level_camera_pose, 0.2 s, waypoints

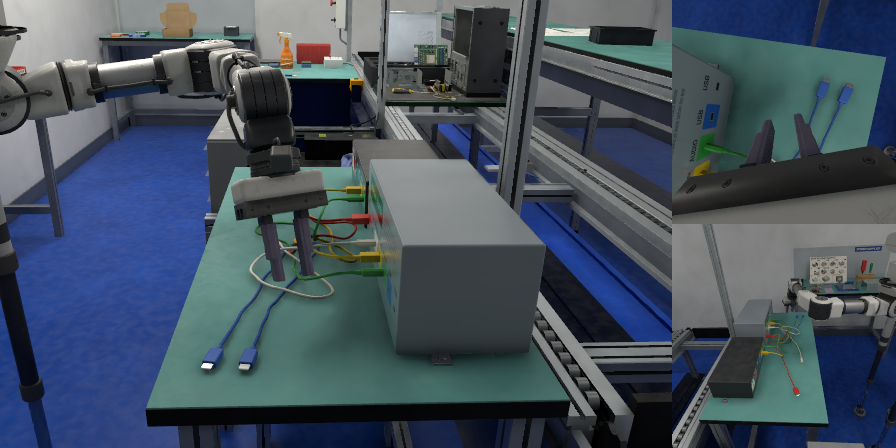R -50 340 694, 19 91 -36, -90 1 -44, 29. Base. Camera 428, 1 37 93, 100 -2 0
R487585423519591464410501456029 B500500500

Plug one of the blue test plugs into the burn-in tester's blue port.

R484585419512591460404500471029
